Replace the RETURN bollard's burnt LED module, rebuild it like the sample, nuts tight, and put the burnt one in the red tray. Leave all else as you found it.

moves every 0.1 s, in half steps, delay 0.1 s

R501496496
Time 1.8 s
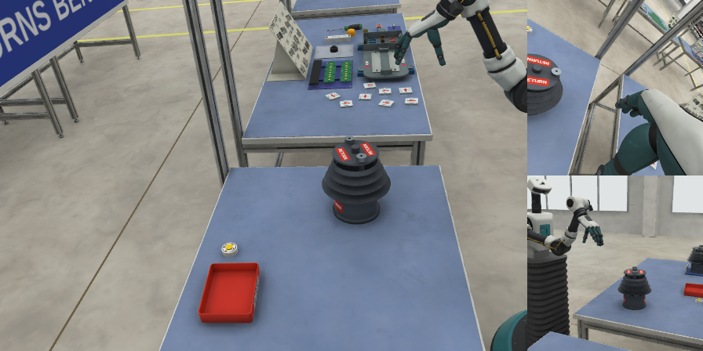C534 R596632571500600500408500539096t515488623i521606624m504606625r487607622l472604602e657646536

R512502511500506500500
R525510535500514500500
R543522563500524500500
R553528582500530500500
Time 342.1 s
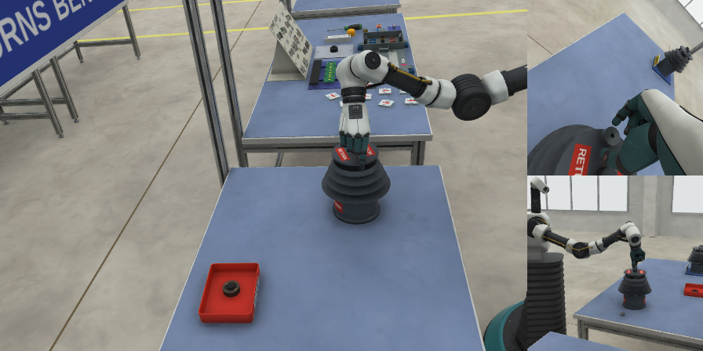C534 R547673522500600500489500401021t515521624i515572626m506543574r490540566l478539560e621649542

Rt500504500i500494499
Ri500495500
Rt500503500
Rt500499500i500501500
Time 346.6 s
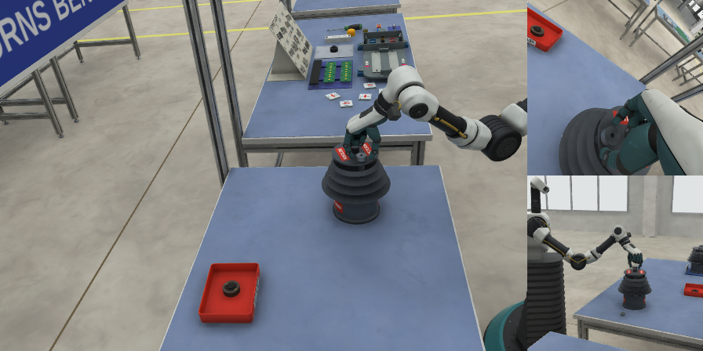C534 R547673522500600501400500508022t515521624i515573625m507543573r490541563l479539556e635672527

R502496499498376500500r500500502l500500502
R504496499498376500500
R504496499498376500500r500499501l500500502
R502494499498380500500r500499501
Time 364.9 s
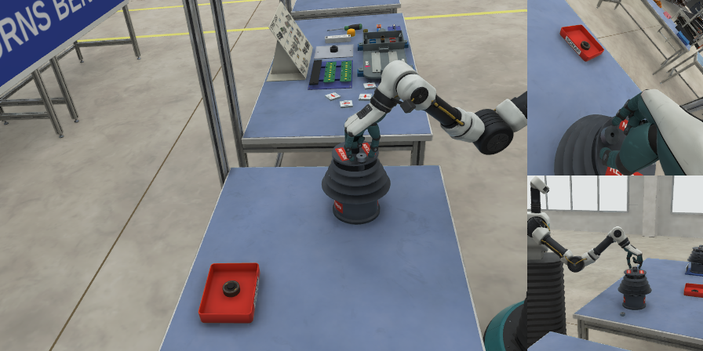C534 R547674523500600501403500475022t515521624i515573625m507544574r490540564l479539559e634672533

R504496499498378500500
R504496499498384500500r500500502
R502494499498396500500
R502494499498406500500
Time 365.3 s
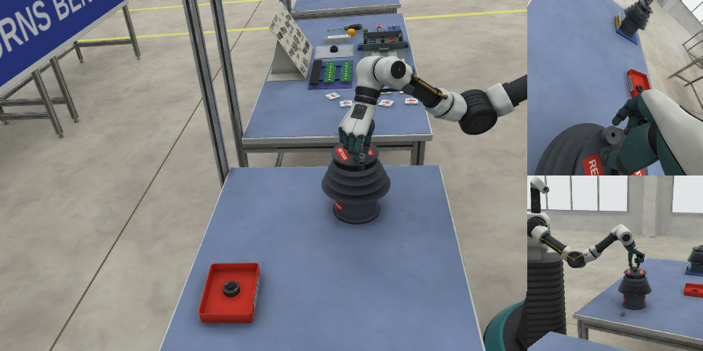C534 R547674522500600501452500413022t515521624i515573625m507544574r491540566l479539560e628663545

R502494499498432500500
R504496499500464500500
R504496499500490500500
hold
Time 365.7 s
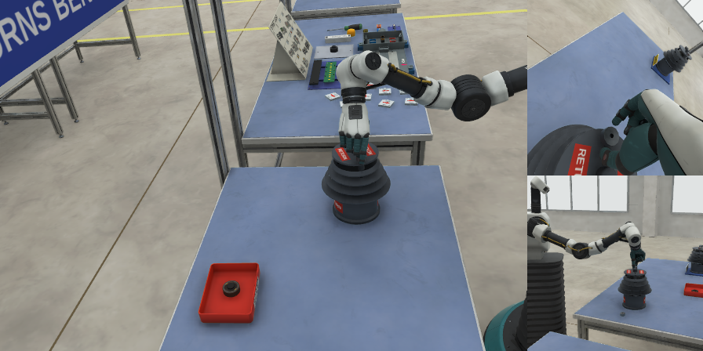C534 R547674522500600500489500401022t515521624i515573625m507544574r491540566l479539560e622650542

hold
Rt500505500i500495500
hold
Ri500495500
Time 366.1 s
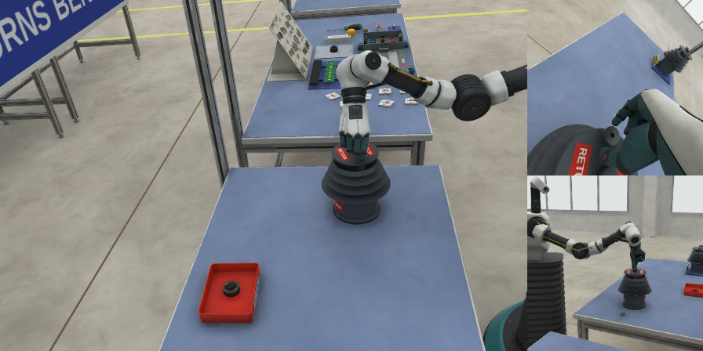C534 R547674522500600500488500401019t515523624i515571625m507544574r491540566l479539560e622650542

Rt500504500i500495500
Rt500504500i500495500
Ri500495500
Rt500502499i500497499
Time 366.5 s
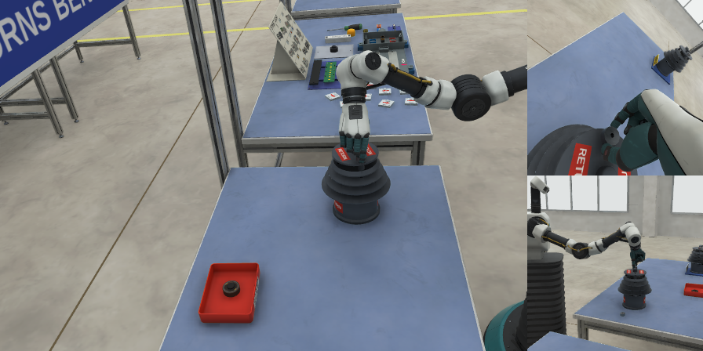C534 R547673522500600500488500401013t515527625i515566626m507544574r491540566l479539560e622650542

Rt501507498i501492498m500500498r500500498l500500499
Rt501512497i502487496m500500497r500500497l501500497
Rt501514497i502486496
R504496499500508500500i502486496m500500497r500500497
R504496499500536500500t501514496m500500497r500500497l500500498
R504496499500566500500m500500497l500500498
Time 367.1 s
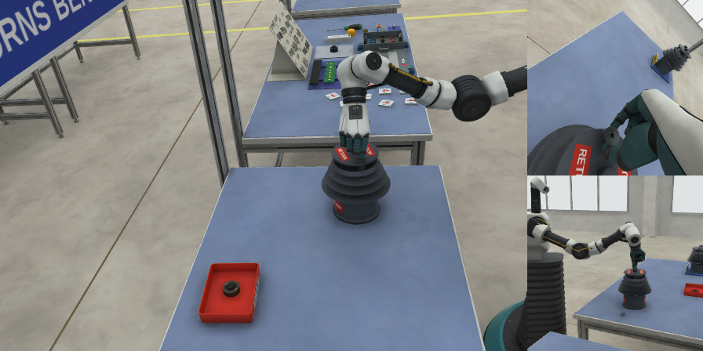C534 R547674522500600500480500402011t515528624i515564625m507544570r491540562l479539556e623652543

R504496501502590500500t502514496m500500497r500500497l500500498
R504496499500602500500m500500497l500501498
R502496499500608500500m500500497r499500497l500501498
R502496499500610500500
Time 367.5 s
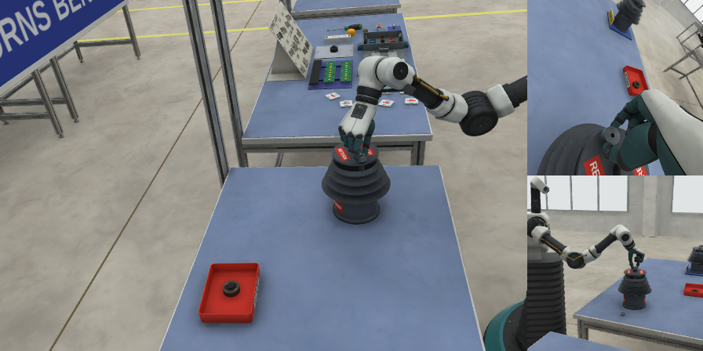C534 R547674522500600500431500428010t515529624i515565625m507544566r491540559l479540554e629664545

R502496499500608500500m500500497r500501498l500501498
R502496499500608500500
R502496499502610500500
R504496499502612499500m499501499r499501499l500501499
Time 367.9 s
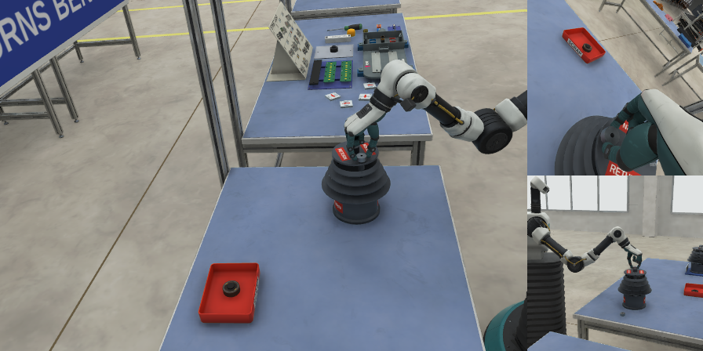C534 R547674522500600499400500493010t515529624i515565625m507544563r491541557l478541552e634672534

R504496499502610499500
R502496499502610499500
R502496499502610499500r500502499
R504496499502610499500
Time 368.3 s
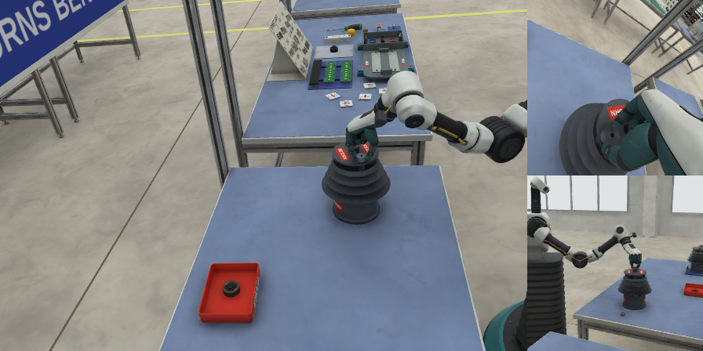C534 R547674522500600499422500563011t515529624i515565625m506545562r490541556l478542551e634669518

R504496501502604500500
R502496500502596500500
R504496501500584500500
R504494501500552500500
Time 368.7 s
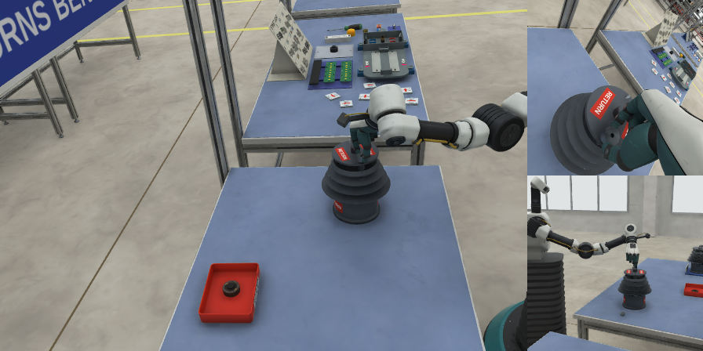C534 R547674522500600500479500598011t515529624i515565625m506545562r490543556l478542551e628655510

R504496501500522500500
hold
hold
R504496499500498500500t501513497i502487496
R504496499500494500500t501506499i501494499
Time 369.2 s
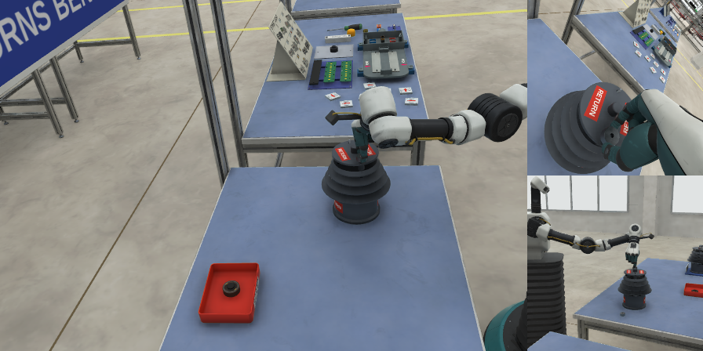C534 R547674523500600500495500600011t515528624i515564625m506545562r490543556l478542551e625647509

R504496499500484500500t500499500i500501500
R502496499500456502500t500498500i500503500
R502496499500426502500t499496500i500504500
R502498499500404500500t499493500i500507500m500499503r500498502l500499502
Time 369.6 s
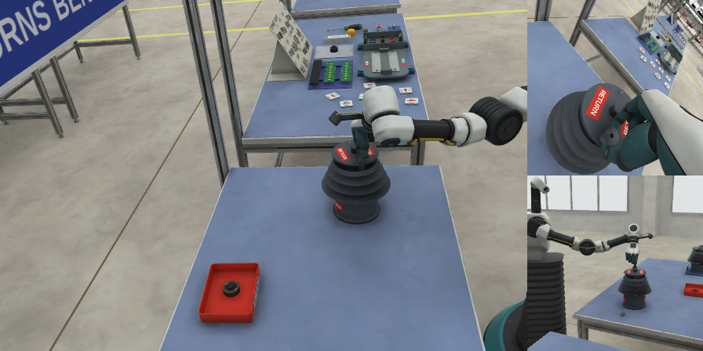C534 R547674523500600500482500598014t516526624i515566626m506545562r490543556l478542551e627652510

R504496499500390500500t500495500m500499506r500499504
R502496499500382500500t500497500m500500507r500497505l501498506
R502496499500378500500m500500506r500499506l500499503
R502496500500376500500m500500506
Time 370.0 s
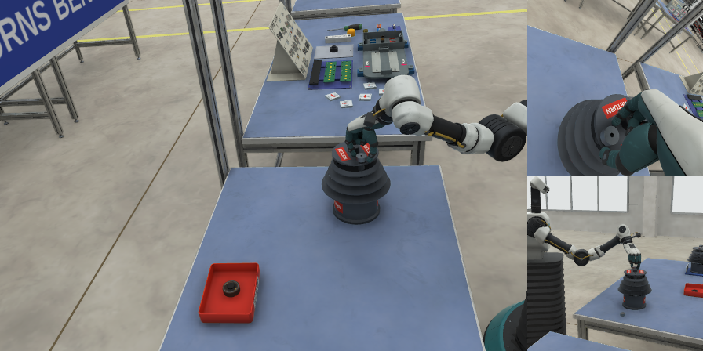C534 R547674522500600500423501563022t515521624i515573626m506544568r490541559l478541554e634668516

R502496499500376500500m500499504r500500504l501499503
R502496499500376500500m500500502
R503496497498376500500m500500501r500500502
R504496499498376500500l500500502
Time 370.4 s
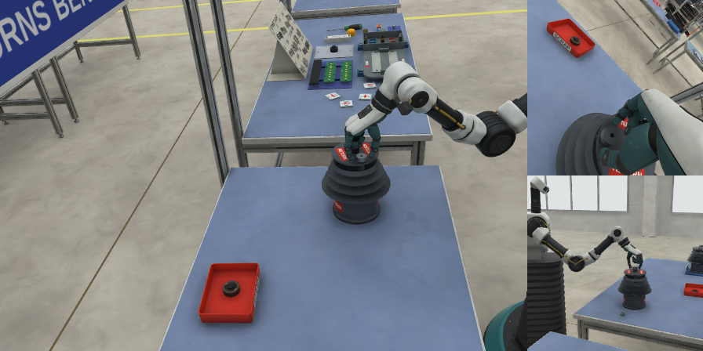C534 R547674523500600501403501475023t515521624i515573626m506543573r490540565l479539558e633671537

R504494499498376500500r500500501
R502494499498382500500
R503494497496394499500
R503496497498406500500
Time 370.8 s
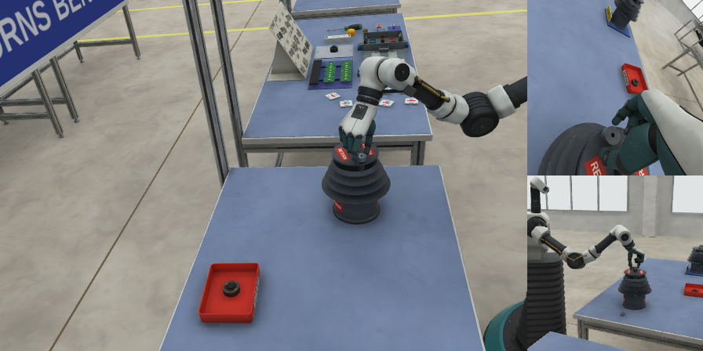C534 R547674523500600501444501417023t515521624i515573626m506543574r490540566l479539560e628663545

R504496499498432500500
R504494499500466500500
R504494499500490500500
hold
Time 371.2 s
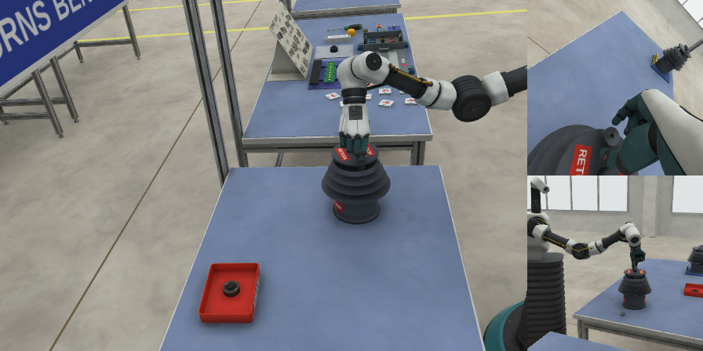C534 R547674522500600500488500401023t515521624i515573626m506543574r490540566l479539560e622650542

hold
Rt500505500i500494500
hold
Rt500505500i500494500
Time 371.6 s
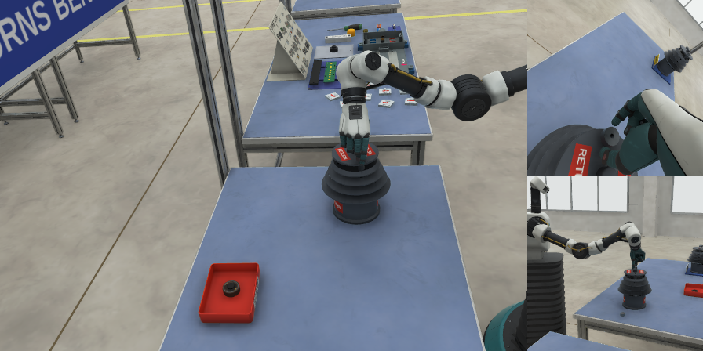C534 R547674522500600500488500401019t515523624i515571626m506543574r490540566l479539560e622650542

Rt500504500i500494500
Rt500504500i500494500
Rt500499500i500494500
Rt500504499i500495498r500500499l500500499
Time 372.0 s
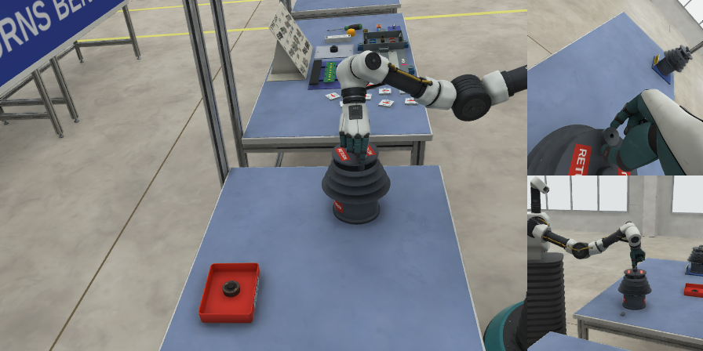C534 R547673522500600500488500401014t515526625i515566626m506543574r490540566l479539560e622650542

Rt500510497i501490496m500500498r500500497l500500498
Rt501516496i502486495m500500497l501500497
Rr500500497
R504496501500508500500m500500497r500500497l501501497
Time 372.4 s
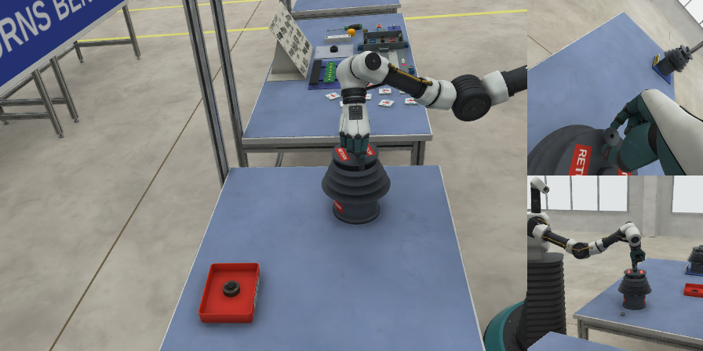C534 R547674522500600500488500401012t515527624i515564625m506544572r490540564l479539557e622650542

R502496500500536500500m500500497r500500497
R502496500500566500500m500500497r500500497l500500498
R504496501500588500500m500500497r500500497l500500498
R504496501500602500500
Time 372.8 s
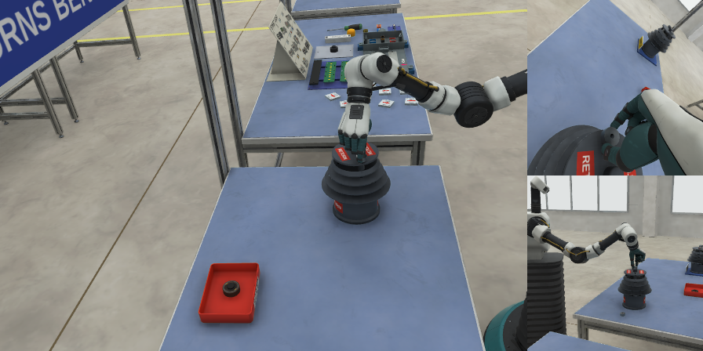C534 R547674522500600500460500408012t515527624i515565625m506544568r490540560l479540555e625656544

R502498499502608500500m500500497r500501497l500501498
R502498499502610500500
R502496499500610500500i502485496m500500497l500501498
R502496499500610500500
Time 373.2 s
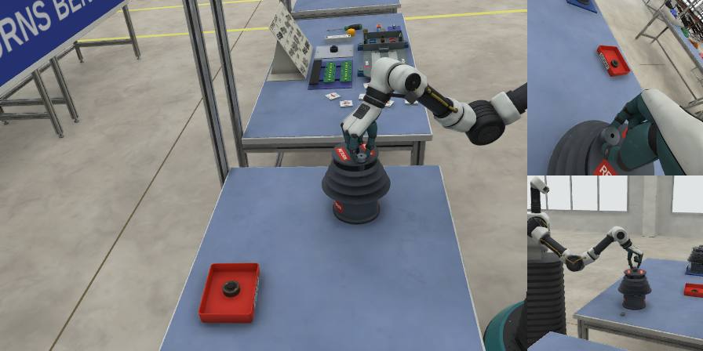C534 R547674522500600500409500458011t515528624i515565625m506544565r490541557l479541552e632669541

R504496501502610500500m500501498r499501499l500501499
R504496499502610499500
R504498499502608499500
R504496499502610499500r500502499
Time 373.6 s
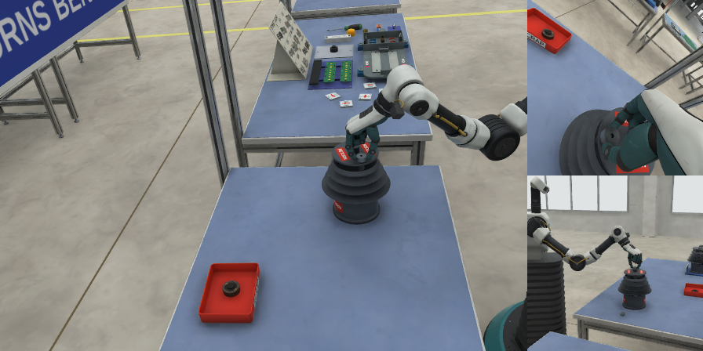C534 R547674522500600499405500530012t515528624i515565626m506545563r490542556l478542551e635672525

R504496501502610499500
R504496501502610499500
R504496499502604500500
R504496499502596500500
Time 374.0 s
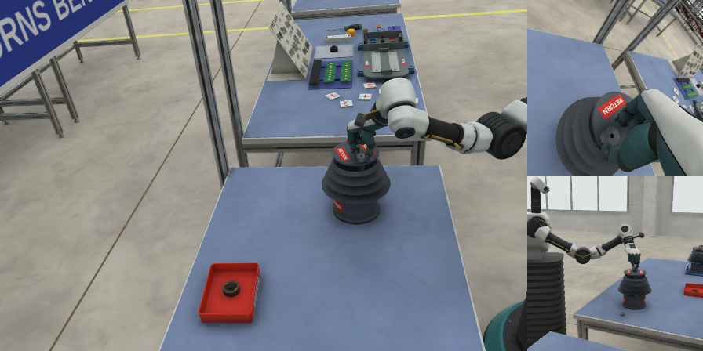C534 R547674523500600500450500586012t515527624i515565626m506545563r490543556l478542551e631663513

R504496499500584500500
R504496501500552500500
R504496501500522500500
hold
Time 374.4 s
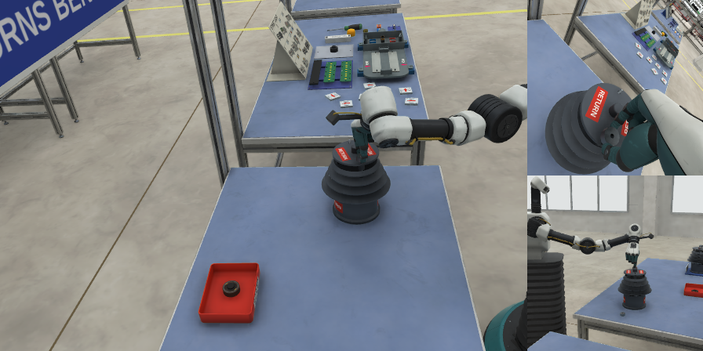C534 R547674523500600500494500600012t515527624i515564626m506545563r490543556l478542551e625648509

hold
R504496499500498500500t501513497i502487496
R504496499500494500500t501506498i501494498
R502496499500484500500t500499500i500501500
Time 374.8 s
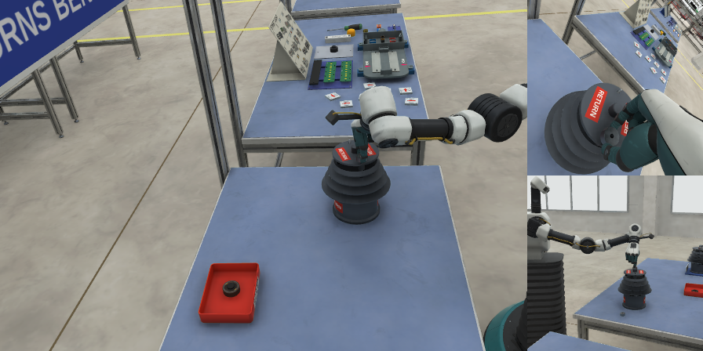C534 R547674523500600500493500600012t515527624i515564625m506545563r490543556l478542551e625648509

R502496499500456500500t500498500i500503500
R502496499500430500500t499496500i500504500
R504498499500408500500t499493500i500508500m500499503r500498502l500499502
R502496499500394502500t500496500i500506500m500499507r500499504l501498503
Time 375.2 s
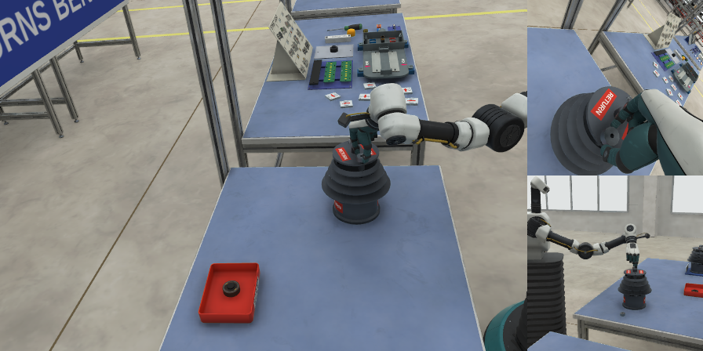C534 R547674523501600500462500592017t515524624i515568625m506545563r490543556l478542551e628656510

R502498499500382500500t500498500m500499509r500498507l501498505
R502496499500376500500l500499503
R504496499500376500500m500500504r500500504l500500502
R502494499500378502500m500500503r500500502l500500502
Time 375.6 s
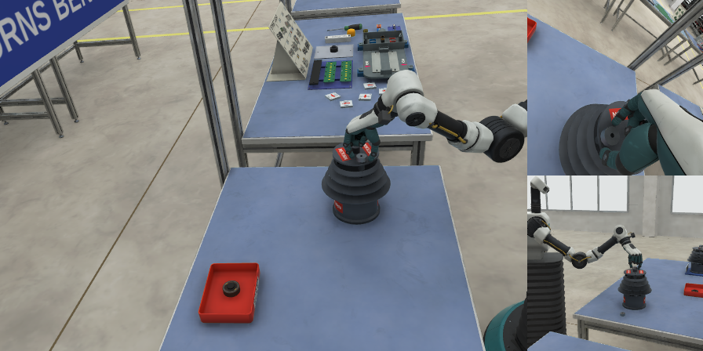C534 R547674523501600500407500538022t515521624i515573625m506543572r490541562l478539556e634670519

R502496499498376500500r500500502
R502496499498378500500r500500502
R504496499498378500500r500500502l500500502
R502494499498376500500
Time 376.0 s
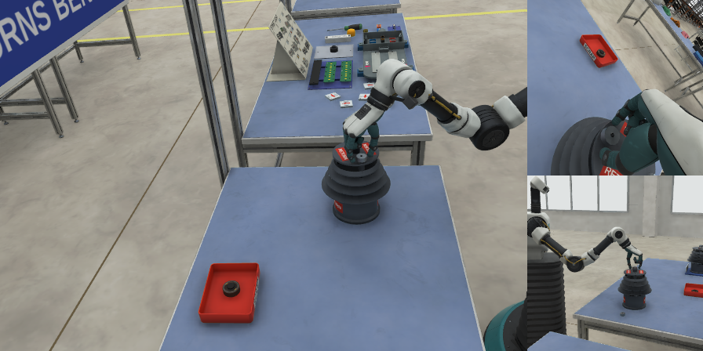C534 R547674522500600501410500457022t515521624i515573626m506543574r490541565l478539558e634671537

R502494499498382500500r500499501
R502494499498392500500l501500501
R505496497498406500500
R504494499498428500500
